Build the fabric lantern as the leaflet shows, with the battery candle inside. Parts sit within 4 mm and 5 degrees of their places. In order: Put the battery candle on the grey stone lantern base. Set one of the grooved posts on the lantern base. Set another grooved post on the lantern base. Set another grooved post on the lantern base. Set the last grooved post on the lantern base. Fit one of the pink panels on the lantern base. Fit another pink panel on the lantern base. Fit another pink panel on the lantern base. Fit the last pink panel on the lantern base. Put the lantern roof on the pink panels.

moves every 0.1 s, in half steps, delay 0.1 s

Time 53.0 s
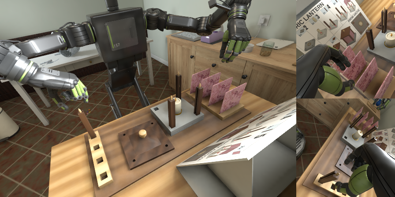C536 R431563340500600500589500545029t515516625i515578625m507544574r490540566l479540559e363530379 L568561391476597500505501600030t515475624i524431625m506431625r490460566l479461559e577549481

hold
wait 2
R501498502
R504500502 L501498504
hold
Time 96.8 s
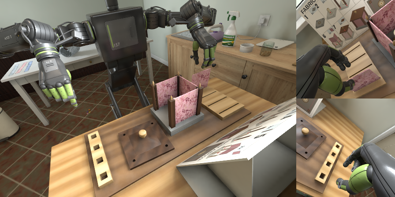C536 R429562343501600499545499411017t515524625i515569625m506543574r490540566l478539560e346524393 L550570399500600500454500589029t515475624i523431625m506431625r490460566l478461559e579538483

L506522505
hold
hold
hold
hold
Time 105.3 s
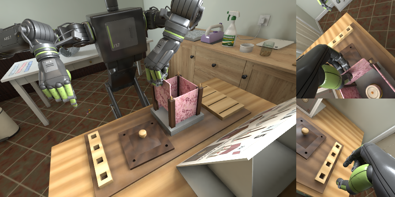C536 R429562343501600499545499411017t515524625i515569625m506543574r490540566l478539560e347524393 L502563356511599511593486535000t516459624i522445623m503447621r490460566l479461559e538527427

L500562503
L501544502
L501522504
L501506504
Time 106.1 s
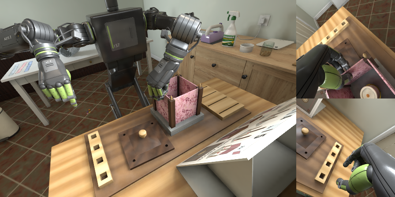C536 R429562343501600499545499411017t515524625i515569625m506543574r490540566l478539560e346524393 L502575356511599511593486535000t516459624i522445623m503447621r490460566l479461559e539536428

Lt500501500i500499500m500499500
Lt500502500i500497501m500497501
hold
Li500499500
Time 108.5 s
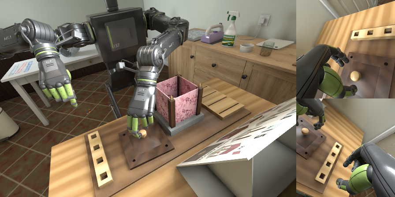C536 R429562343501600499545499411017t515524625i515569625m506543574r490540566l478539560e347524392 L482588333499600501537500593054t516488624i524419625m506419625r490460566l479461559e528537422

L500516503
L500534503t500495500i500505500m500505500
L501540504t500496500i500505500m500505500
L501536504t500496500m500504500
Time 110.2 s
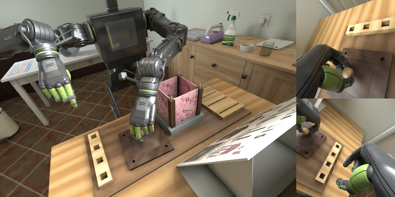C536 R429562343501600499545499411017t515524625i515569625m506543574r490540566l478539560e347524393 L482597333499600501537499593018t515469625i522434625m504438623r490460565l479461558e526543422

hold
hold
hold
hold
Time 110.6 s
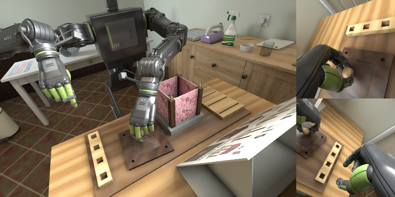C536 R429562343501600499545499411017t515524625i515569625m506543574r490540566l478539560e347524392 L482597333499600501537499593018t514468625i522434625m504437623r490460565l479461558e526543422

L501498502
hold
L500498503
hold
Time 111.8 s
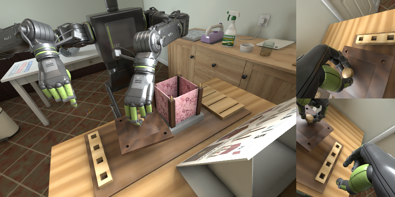C536 R429562343501600499545499411017t515524625i515569625m506543574r490540566l478539560e347524393 L482574334499600501536499593018t513469625i522435625m504437623r490460565l479461558e528530422

L519370518503494500500e494414512
L527378525503494500500e501422517
L532390531502494499500
L539416538
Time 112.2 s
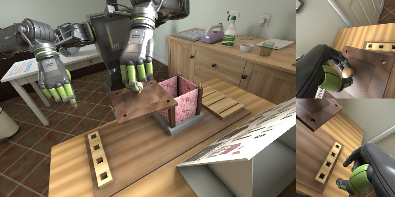C536 R429562343501600499545499411017t515524625i515569625m506543574r490540566l478539560e347524393 L486547337499600502532498595018t513469625i522435624m504437623r490460565l479461558e529513425

L546438543500496500500
L556470550
L565494558500496500500
L575522568503496500500
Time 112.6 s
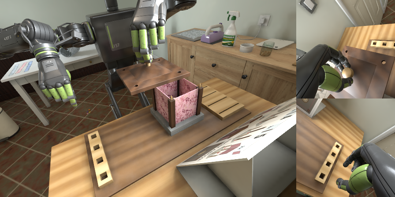C536 R429562343501600499545499411017t515524625i515569625m506543574r490540566l478539560e347524393 L497534347500600502529498596018t513469625i522435624m504437623r490460565l479461558e543507434

L579540573503496500500
L568558566
L552566551
L529558528
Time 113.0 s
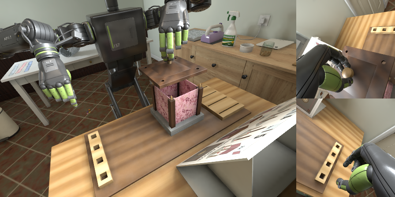C536 R429562343501600499545499411017t515524625i515569625m506543574r490540566l478539560e346524393 L511542360500600503526497597018t513469625i522435624m504437623r490460565l479461558e557513444

L511542511
L501524504e504508502
L501510504e501498502
L501498504500498500500
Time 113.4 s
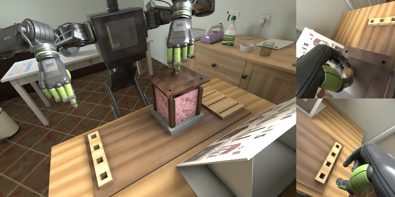C536 R429562343501600499545499411017t515524625i515569625m506543574r490540566l478539560e346524393 L515553363500600503526497596018t513469625i522435624m504437623r490460565l479461558e562518448

hold
hold
hold
L500502503501496502500
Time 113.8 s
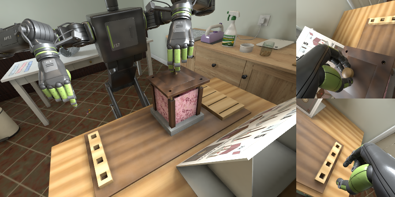C536 R429562343501600499545499411017t515524625i515569625m506543574r490540566l478539560e346524393 L515553364500600503525497597018t513469625i522435624m504437623r490460565l479461558e562518448

L498510504504490502500
L498514504
L501516504
L502518503
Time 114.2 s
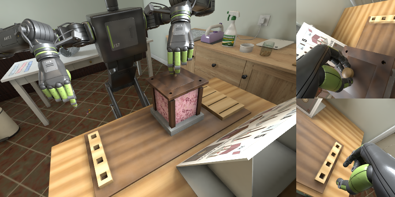C536 R429562343501600499545499411017t515524625i515569625m506543574r490540566l478539560e346524393 L515555364499600506521495598018t513469625i522435624m504437623r490460565l479461558e562518448

L502516503
L500508503
hold
hold
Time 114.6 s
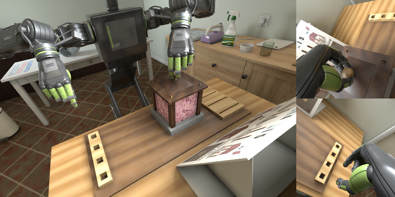C536 R429562343501600499545499411017t515524625i515569625m506543574r490540566l478539560e346524393 L515559364499600505521495598018t513469625i522435624m504437623r490460565l479461558e562520448

L501500504t500491498i500504499m500504498
Lt501500500i500501500m500501500
L502500503t500502500i500498500m500498500
Lt500504499i500495500m500496500
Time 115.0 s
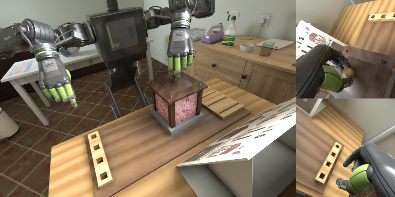C536 R429562343501600499545499411017t515524625i515569625m506543574r490540566l478539560e346524393 L515559364499600505521495598019t513470626i523435625m504436623r490460565l479461558e563520448

Lt500514499i500488500m500488501
L500500503t501513499i500488501m501486502r500500501l500500501
Lt502508500i501494501m502492502
L500488503t502501500i501502501m502500501
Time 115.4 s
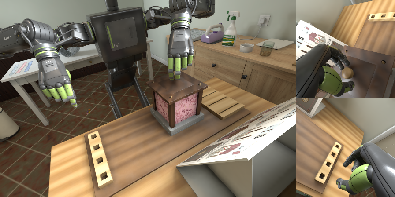C536 R429562343501600499545499411017t515524625i515569625m506543574r490540566l478539560e346524393 L515559364499600505521495598040t513481625i523424625m504426624r490460565l478461558e563521448

L501466502t501498500i501504500
L500450507
L499444518
L498444534
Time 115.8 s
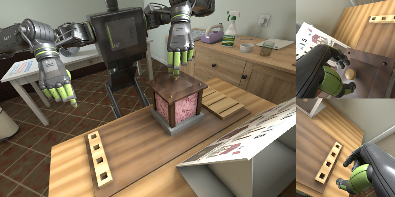C536 R429562343501600499545499411017t515524625i515569625m506543574r490540566l478539560e346524393 L515554364499600505521495598040t515481625i524426625m506426625r490460566l478461559e562518448

L497450555
L498458562e518476534
L497466558e517476535
L496478541e510486523
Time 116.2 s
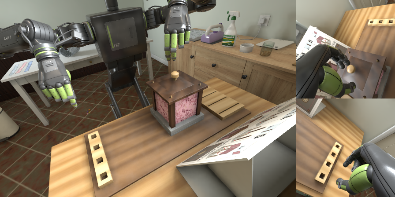C536 R429562343501600499545499411017t515524625i515569625m506543574r490540566l478539560e346524393 L514543374499600505521495598040t515481625i524426625m506426625r490460566l478461559e565513454

L499490521
hold
hold
L501498502
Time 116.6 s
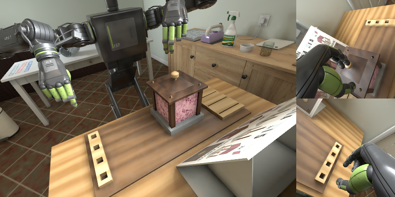C536 R429562343501600499545499411017t515524625i515569625m506543574r490540566l478539560e346524393 L513540379499600505521495598040t515481625i524426625m506426625r490460566l478461559e566511457

hold
hold
hold
hold
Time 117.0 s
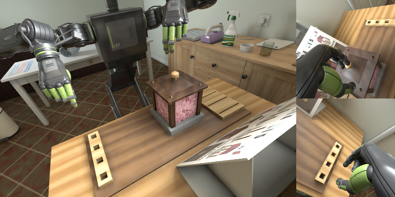C536 R429562343501600499545499411017t515524625i515569625m506543574r490540566l478539560e346524393 L513540379499600505521495598040t515481625i524426625m506426625r490460566l478461559e566511457

hold
hold
hold
hold
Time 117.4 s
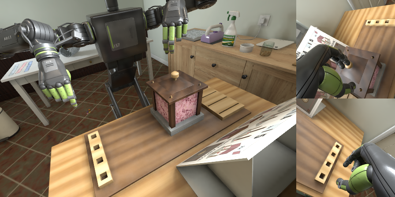C536 R429562343501600499545499411017t515524625i515569625m506543574r490540566l478539560e346524393 L513540379499600505521495598040t515481625i524426625m506426625r490460566l478461559e566511457

done
